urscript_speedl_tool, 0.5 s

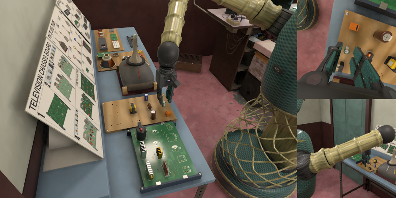R 85 604 712, 1 100 1, -97 1 -26, 30. Camera 658, 1 65 76, 100 -2 0

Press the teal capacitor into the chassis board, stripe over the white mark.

speedl(in_tool([0.001, 0.000, 0.035, -0.01, 0.02, 0.02]), a=5)
rq_move(188)
